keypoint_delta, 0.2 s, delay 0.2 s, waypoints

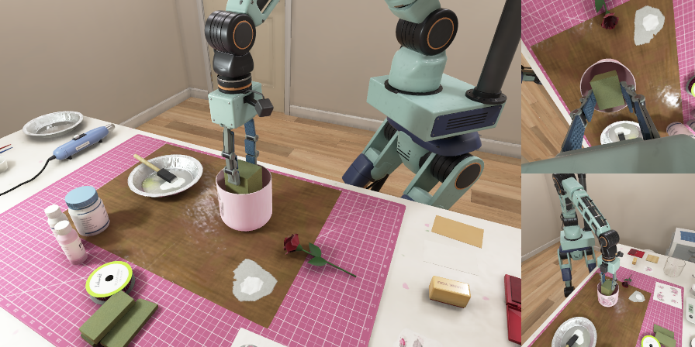R -54 404 610, 1 100 1, -55 1 -84, 54. Camera 553, -2 57 82, 100 4 0

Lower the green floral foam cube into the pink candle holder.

R500536501496501497501501504
